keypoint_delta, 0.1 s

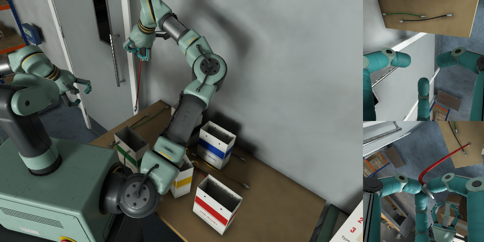R -153 438 859, -33 85 41, -24 35 -91, 9, tips 0 -12 131, 13 8 133, -10 2 130. L -375 591 765, 33 86 39, -16 45 -88, 39, tips 0 28 132, 24 -13 132, -24 -14 132. Base. Camera 1801, 4 68 73, 100 -6 0

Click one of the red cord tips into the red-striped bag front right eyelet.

R480477474470504467474493481t500504498i492494495m506501497 L550517506493504500506497504t500500500i500500500m500500500 B500500500
